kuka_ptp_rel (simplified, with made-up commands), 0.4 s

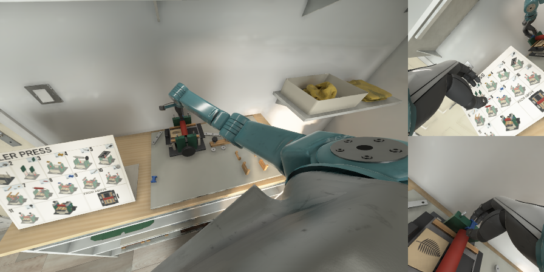R joints 56 18 -33 57 11 -73 40, 654 -298 1020, -2 -5 -100, 92 -40 0, 22, tips 16 29 124, 24 66 125, 7 67 126. L joints -1 65 9 131 60 -45 14, 449 294 1184, 43 -20 -88, -80 37 -47, 40, tips 15 -19 124, 24 -75 125, 6 -74 125. Torso joints 447. Base. Head -36 47. Camera 94 -47 1503, 55 -40 -73, -59 -81 0

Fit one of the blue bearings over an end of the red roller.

R: PTP_REL {A1 0.07, A2 -0.09, A3 0.01, A4 -0.39, A5 -0.03, A6 0.27, A7 -0.07}
R: GRIP(7.1)
L: PTP_REL {A1 0.06, A2 0.01, A3 -0.06, A4 -0.02, A5 0.00, A6 -0.01, A7 0.01}
L: GRIP(40.0)
